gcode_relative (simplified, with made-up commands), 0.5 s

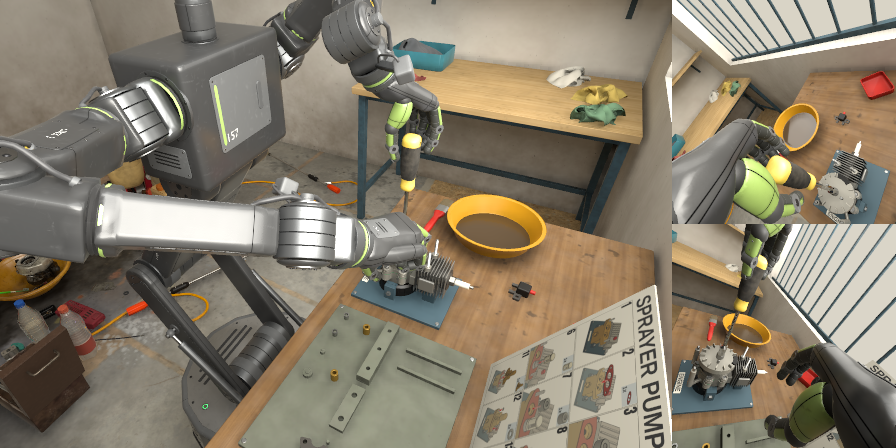R 478 -173 1043, 3 35 -94, 54 78 31, 46, tips 15 16 124, 23 77 125, 6 77 125, -10 40 66, -22 39 59. L 439 -1 1143, 0 1 -100, -59 -81 -1, 46, tips 15 -16 124, 21 -78 125, 4 -77 125, -13 -77 121, -27 -80 109. Base. Camera 627 -635 1476, -37 71 -60, 89 45 -2

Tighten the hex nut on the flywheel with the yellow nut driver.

T1 G91 G1 X0.4 Y0.3 Z-0.1 A0.0 B0.0 C0.0 S46.1
T2 G91 G1 X1.4 Y1.6 Z0.8 A0.4 B-0.4 C31.0 S46.3
